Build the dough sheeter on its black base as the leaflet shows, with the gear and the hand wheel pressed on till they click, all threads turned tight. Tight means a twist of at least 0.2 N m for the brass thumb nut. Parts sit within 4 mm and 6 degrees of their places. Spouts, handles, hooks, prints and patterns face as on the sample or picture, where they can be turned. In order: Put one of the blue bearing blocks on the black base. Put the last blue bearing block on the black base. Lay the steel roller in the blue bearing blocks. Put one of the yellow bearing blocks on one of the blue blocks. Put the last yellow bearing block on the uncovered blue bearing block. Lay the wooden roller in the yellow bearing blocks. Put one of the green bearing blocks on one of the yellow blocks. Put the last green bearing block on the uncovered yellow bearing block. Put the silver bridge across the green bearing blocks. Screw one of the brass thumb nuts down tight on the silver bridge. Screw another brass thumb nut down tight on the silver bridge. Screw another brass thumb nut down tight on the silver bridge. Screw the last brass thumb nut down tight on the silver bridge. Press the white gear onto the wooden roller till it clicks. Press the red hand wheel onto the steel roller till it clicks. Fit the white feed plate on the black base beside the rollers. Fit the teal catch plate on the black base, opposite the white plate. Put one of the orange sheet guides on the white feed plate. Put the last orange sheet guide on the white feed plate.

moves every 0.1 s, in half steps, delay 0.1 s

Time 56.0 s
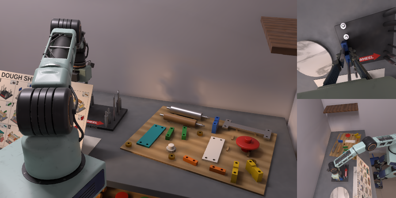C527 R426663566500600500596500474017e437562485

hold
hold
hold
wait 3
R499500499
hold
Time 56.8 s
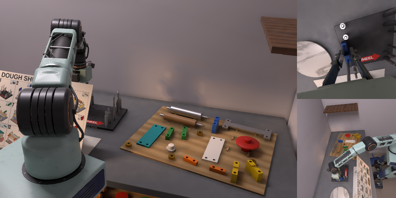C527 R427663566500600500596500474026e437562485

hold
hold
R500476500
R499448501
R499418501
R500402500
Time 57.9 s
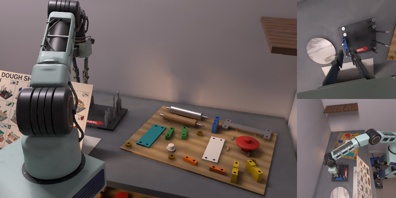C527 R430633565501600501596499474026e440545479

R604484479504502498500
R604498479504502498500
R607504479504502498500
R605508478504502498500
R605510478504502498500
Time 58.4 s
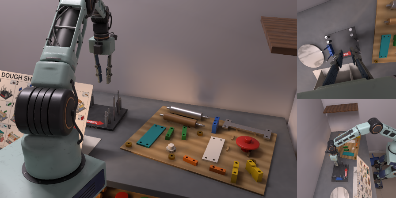C527 R458628559502600506596500472029e452533472

R605514478504502498503
R607514479506502497500
R604514479506504497500
R605514478
R605516478504502498500
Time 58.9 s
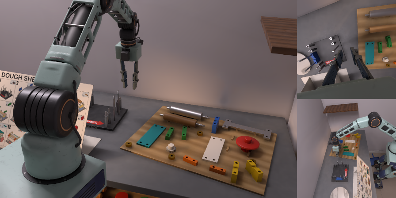C527 R490632553504599510595500469032e468531467

R605516478506502497503
R603514478506502497500
R604514479504502498500
R607516479504502498500
R607516479506502497500
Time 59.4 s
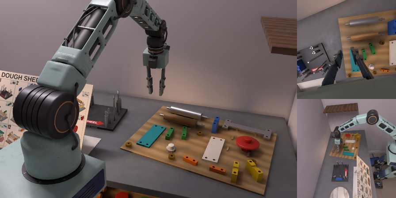C527 R516636547505599514595500468035e479533464

R605514478506502497500
R605516478506504497503
R605518478506504497500
R605518478506502497500
R604520479507502498500
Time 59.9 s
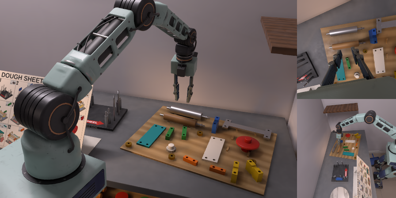C527 R547641541508598519594499465038e497543461

R603522481507502498500
R603528478506502497500
R596532480506502497500
R579536483504502498503
R553538490
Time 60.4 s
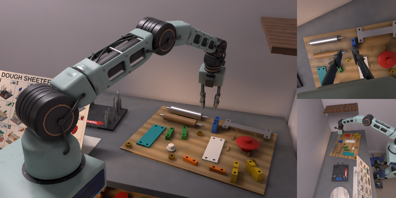C527 R575648535509597523593500464038e510562458

R525532496
R506520500
R501508501
R500504500
hold
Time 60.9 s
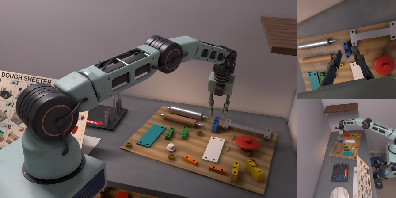C527 R580654534509597524593500464041e512569458

hold
hold
R494516495
R491536489
R494546492
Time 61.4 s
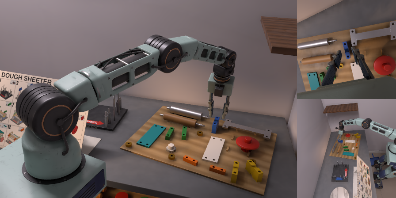C527 R579656534509597524593500464041e512568458

R500546497
R500536500
R500522500501502499500
R500508500
R500502500500500500500
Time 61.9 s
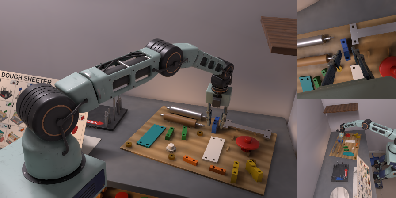C527 R578666533510597524593500463041e512571458

hold
R500500500500500500460
hold
hold
hold
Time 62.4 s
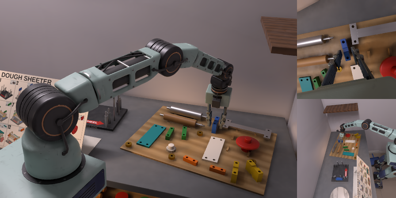C527 R578666533510597524593500463028e512571458

hold
hold
hold
hold
R499476501
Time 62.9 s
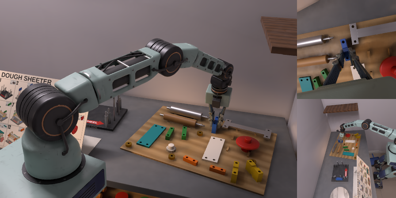C527 R578666533510597524593500463017e512571458

R496448502
R480420504
R462410506499498501500
R444412510
R428424512500498500500
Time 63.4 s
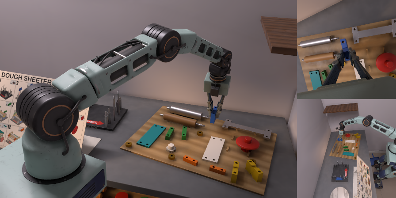C527 R573649533510597524593500464017e507553456

R413438514500496500500
R404448515
R401460515499496501500
R400468516
R396474518499496501500
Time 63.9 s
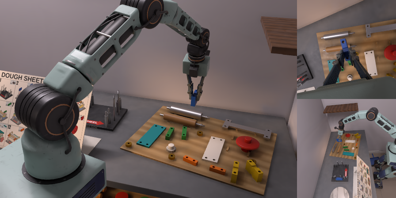C527 R551635537510596525594499466017e496535455

R394478516
R392482516500496500500
R394484516
R396486518499498501500
R394486516499496501500
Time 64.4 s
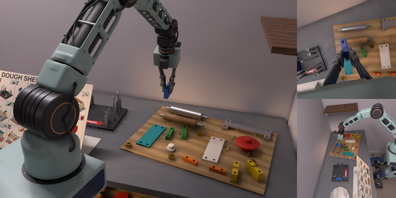C527 R522629541509596525595499468017e480523455

R394484516
R392484516500496500500
R393488518
R394492516500496500500
R396494515
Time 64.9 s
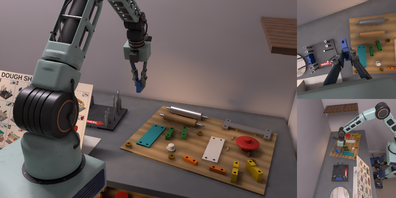C527 R492625546508596525596499471017e465517455

R396498515501496501500
R413506514
R438516511499498501500
R468522505
R490520502
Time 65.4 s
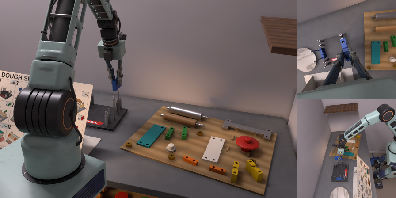C527 R468626550508596525596499474017e454516457

R500510500
hold
hold
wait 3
R500500500501500499500
hold
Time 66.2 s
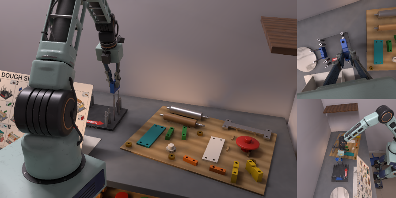C527 R467629550507596525597500474017e454518458

hold
hold
R503506500
R504514501
R504520501
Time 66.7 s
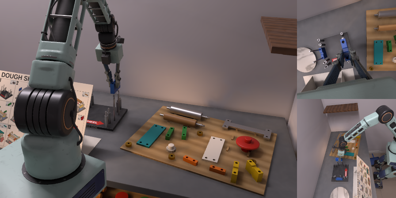C527 R467630550508596526597499474017e454518458

R503522503500502500500
R501520501
R500518500
R500520497
R500520500
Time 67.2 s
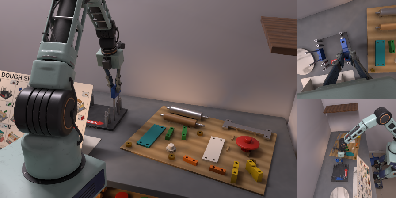C527 R468636551508596526596499473017e454520461

hold
R500506500
hold
hold
R500518500
R501542499
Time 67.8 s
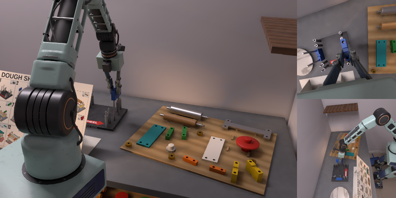C527 R468638551508596526596499473017e454522463

R503556500
R503562500
R501564499
R503564500
R503558500
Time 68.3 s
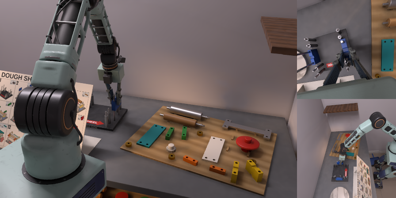C527 R468652551507596526596500474017e455528468

R503552500
R503538500
R503522500
R503508500
hold
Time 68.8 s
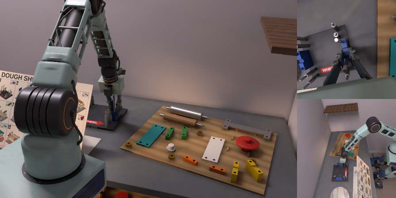C527 R468665551507596526596500474017e455535473

hold
R503502500499500499510
R503502500499500499509
hold
hold
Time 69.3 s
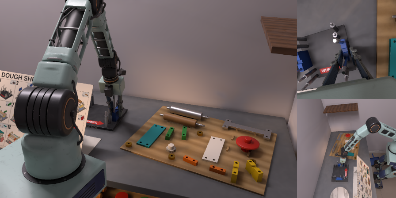C527 R468665551508596525596499474026e455535473

hold
hold
R499474499
R499446499
R497416500
